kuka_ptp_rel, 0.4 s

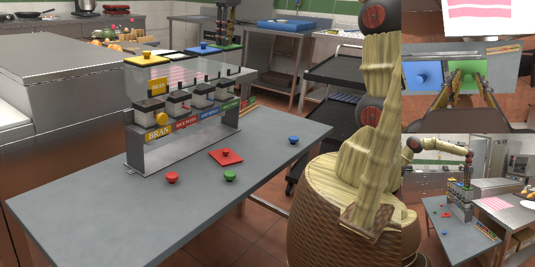R joints 9 15 14 71 0 80 -14, 646 -100 384, 1 0 -100, 7 -100 0, 38. Torso joints 110. Base. Camera -149 815 566, 64 -64 -43, -70 -72 3

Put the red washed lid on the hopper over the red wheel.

PTP_REL {A1 -0.76, A2 -1.33, A3 -1.17, A4 -0.36, A5 -0.03, A6 2.88, A7 0.53}
GRIP(45.0)
